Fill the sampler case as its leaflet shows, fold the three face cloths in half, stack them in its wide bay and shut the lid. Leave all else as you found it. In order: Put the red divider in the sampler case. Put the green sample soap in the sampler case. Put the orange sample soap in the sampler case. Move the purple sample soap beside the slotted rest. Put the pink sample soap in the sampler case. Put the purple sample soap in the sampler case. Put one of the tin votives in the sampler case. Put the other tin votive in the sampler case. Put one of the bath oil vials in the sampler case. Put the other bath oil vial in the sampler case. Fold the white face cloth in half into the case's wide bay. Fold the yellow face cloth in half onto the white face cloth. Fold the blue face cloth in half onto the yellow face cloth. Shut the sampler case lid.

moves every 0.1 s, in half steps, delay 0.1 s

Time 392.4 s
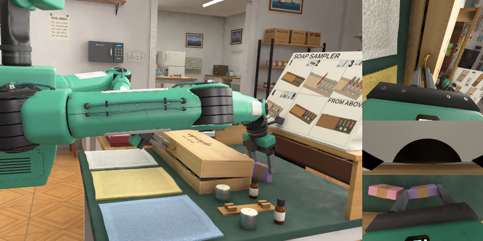C510 R573587512526596515551500414074e515522422 L489575534580552530549415518009e430521605

R496474483500506500500
R497472476500512500500e498478485
R501478466500520500500
R505486459500528500500
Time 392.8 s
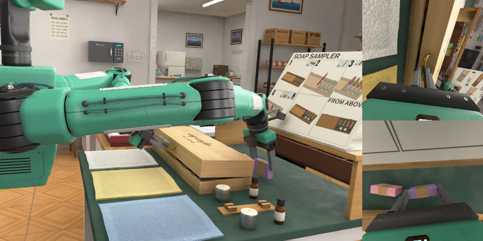C510 R573582506527596512541500409074e515518418 L489575534580552530549415519009e430521605

R505494451500534500500
R505496451500536500500
R505496451501536501500
R507496453501536501500
